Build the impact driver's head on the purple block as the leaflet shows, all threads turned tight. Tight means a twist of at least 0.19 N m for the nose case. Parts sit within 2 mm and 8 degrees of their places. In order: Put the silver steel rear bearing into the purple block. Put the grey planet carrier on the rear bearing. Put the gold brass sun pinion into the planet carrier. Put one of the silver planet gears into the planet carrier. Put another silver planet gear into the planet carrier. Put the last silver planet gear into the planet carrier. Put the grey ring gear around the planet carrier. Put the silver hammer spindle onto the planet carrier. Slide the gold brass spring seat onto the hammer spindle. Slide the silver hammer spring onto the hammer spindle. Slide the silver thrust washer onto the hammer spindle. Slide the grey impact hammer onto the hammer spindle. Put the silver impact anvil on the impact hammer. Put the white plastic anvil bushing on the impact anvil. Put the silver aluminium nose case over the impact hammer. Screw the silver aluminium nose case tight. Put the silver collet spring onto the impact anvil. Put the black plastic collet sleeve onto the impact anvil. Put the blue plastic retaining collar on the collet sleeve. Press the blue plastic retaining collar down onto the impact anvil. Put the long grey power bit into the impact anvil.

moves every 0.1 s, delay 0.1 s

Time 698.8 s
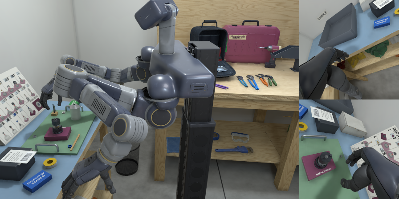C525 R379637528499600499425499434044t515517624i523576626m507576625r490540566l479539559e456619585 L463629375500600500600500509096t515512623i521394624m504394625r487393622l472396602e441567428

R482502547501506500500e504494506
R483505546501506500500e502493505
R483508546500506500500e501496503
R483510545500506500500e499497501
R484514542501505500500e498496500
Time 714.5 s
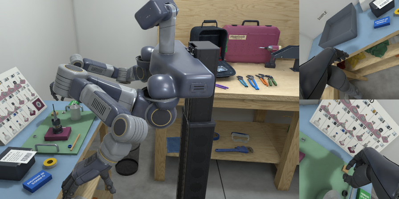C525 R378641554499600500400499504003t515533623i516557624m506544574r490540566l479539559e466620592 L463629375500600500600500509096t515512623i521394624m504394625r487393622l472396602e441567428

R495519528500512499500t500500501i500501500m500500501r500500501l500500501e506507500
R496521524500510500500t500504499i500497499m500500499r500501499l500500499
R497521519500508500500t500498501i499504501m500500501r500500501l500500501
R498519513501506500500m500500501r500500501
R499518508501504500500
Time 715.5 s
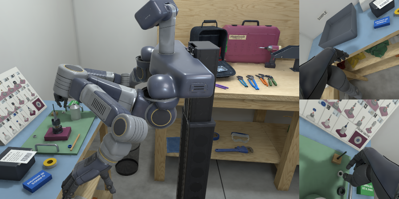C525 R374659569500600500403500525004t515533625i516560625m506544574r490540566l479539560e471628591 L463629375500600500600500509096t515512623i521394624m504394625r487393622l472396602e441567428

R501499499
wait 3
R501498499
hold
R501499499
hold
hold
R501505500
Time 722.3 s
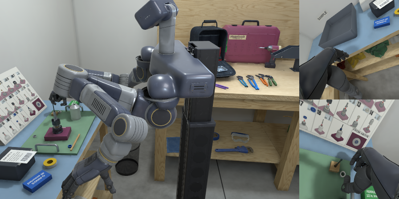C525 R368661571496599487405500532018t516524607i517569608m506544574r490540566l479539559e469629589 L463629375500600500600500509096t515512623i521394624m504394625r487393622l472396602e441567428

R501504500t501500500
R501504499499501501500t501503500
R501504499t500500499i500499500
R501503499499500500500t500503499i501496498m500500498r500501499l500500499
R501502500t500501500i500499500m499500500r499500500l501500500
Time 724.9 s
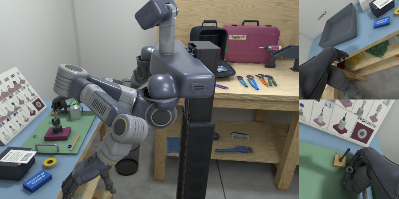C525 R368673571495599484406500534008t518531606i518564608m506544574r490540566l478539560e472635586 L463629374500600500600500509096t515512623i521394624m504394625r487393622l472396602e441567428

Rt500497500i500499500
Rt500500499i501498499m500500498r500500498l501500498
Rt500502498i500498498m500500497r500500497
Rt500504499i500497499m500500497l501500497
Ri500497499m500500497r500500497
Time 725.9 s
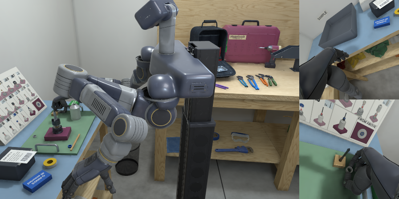C525 R368672571495599484406501534006t518532606i518561608m506544568r490540560l479539555e472635587 L463629375500600500600500509096t515512623i521394624m504394625r487393622l472396602e441567428

R501478500
R501472496t500501499m500500501r499501501l500500501
R503466490501498500500e492484507
R506464482502497499500e490482506
R509464473504496498500e487483503
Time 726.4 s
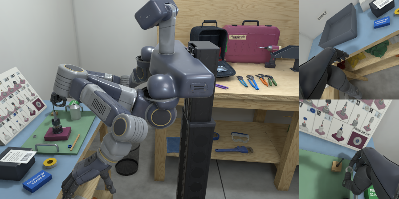C525 R368660569495599484406500533006t518532606i518561608m506544567r490541560l478540554e470630589 L463629375500600500600500509096t515512623i521394624m504394625r487393622l472396602e441567428

R511467464505495498500e485484500
R512472459505494498500e483484498
R512476457505493499500e481485495
R513479456506493499500e479485492
R514481455506493498500t500502499i501496498m500500499r500500499l501500499e477484490
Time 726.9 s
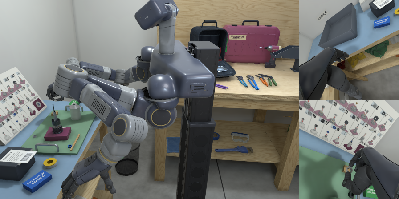C525 R374643550498600493403500523006t518532606i518561608m506544568r490542560l478540555e462621589 L463629374500600500600500509096t515512623i521394624m504394625r487393622l472396602e441567428

R514483454506493498500t500503499i501495498e474483486
R514486453506493499500m500501498r500501498l500501498
R514488452506492499500r500501498
R514490455506493499500m500501498
R513493459506494499500e477486478
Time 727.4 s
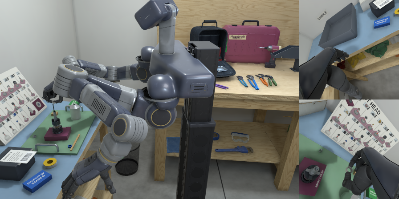C525 R382635525501600505400500509006t518532606i518561608m506545566r490542558l478541553e448613581 L463629374500600500600500509096t515512623i521394624m504394625r487393622l472396602e441567428

R511498465505494499500
R509502472504495500500
R507506482502497500500t499502499i500497499m500499501
R504508493m500499502r500499501l501499501
R502507499r500499502
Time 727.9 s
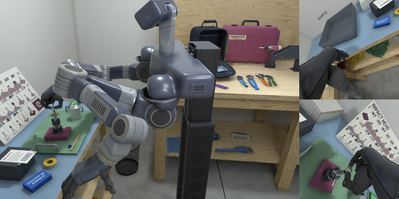C525 R388634508500599514400500500006t518532607i518561608m506545565r490542558l478541553e440609570 L463629374500600500600500509096t515512623i521394624m504394625r487393622l472396602e441567428

Rm500500502l501499502
R501500500
hold
hold
hold
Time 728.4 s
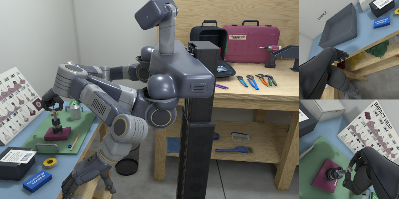C525 R388636507501599514400501500006t518532607i518561608m506544567r490541560l479540555e440611570 L463629374500600500600500509096t515512623i521394624m504394625r487393622l472396602e441567428

hold
R501500502
hold
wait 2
R500501500500500499500
R500503500
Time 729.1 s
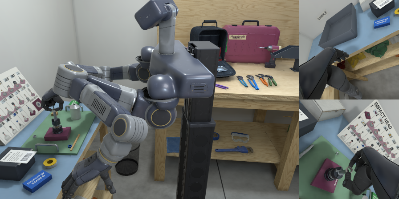C525 R388636508501599514400501500006t518532607i518561608m506544567r490541560l479540555e440611570 L463629374500600500600500509096t515512623i521394624m504394625r487393622l472396602e441567428

R501503500500500499500
hold
R501500501
R501501502
R501501502
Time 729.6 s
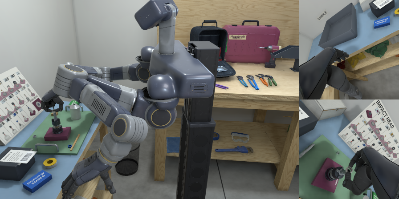C525 R388638508502599514400502500006t518532607i518561608m506544567r490541560l479540555e440611570 L463629374500600500600500509096t515512623i521394624m504394625r487393622l472396602e441567428

R501500501499500500500
R501500501494500500500
R501500502489500500500e511510511
R501500502487500500500
R501500502486500501500
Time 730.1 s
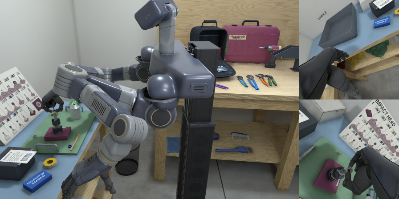C525 R388638508503600505400503500006t517532606i518561608m506544567r490541560l479540555e443614573 L463629374500600500600500509096t515512623i521394624m504394625r487393622l472396602e441567428

R502501502486500501500
R501501501487500500500
R501500501492500500500
hold
hold
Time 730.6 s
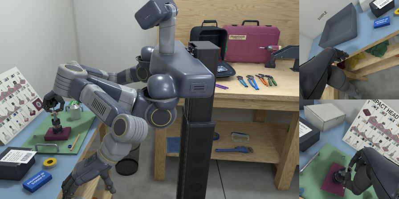C525 R388639508503598482400502499006t517532607i518561608m506544567r490541560l479540555e450623578 L463629374500600500600500509096t515512623i521394624m504394625r487393622l472396602e441567428

hold
hold
R501503500
R501506499
R501508499
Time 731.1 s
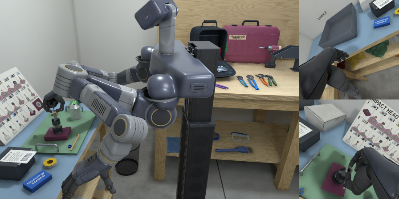C525 R388639508502598482400502499006t517532606i518561608m506544567r490541560l479540555e451623578 L463629374500600500600500509096t515512623i521394624m504394625r487393622l472396602e441567428

R501509500
R501508501
R501505500
hold
hold
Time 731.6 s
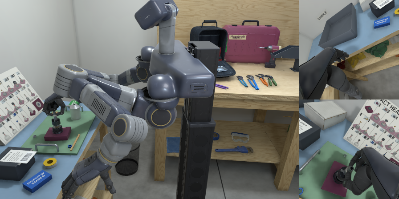C525 R388644508502598482400502499006t517532607i518561608m506544567r490541560l479540555e452626577 L463629374500600500600500509096t515512623i521394624m504394625r487393622l472396602e441567428

hold
Rt500501500i500498499
Rt500500499i500499500
Rt500498500i500502500
Rt500497500i500503500
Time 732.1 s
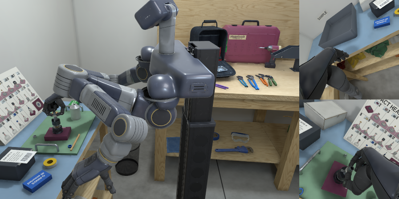C525 R388644508502598482400502499007t517531607i518561609m506544567r490541560l479540555e452626577 L463629374500600500600500509096t515512623i521394624m504394625r487393622l472396602e441567428

Rt500496500i500504499
Rt499495500i499506499m500500502r500500502l500500501
Rt499497500i499504500m500499504r500499503l500499502
Rt500499500m500499505r500499504l500499503
R501498500m500500504r500499503
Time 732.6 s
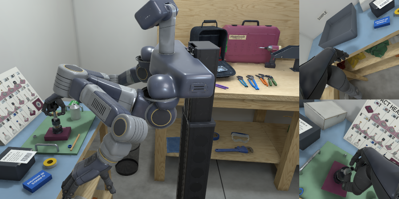C525 R388644508502598482400502499015t517526606i517568608m506544569r490541562l478540556e452626577 L463629374500600500600500509096t515512623i521394624m504394625r487393622l472396602e441567428

R501495500m500500503r500500502e497494501
R501490500i500500499r500500502l501500502
R501486501
R502483500
R502482500
